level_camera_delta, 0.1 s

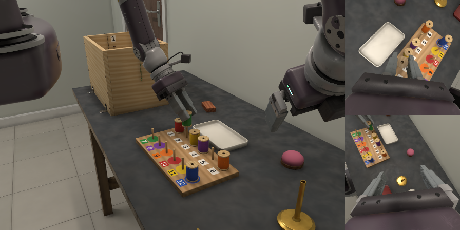R 204 197 430, 11 73 67, 96 -24 11, 94. L 34 346 766, 51 79 -35, -56 0 -83, 29. Camera 441, -1 41 91, 100 3 0

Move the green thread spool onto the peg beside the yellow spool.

R500500500500500500500 L500505500500500500472
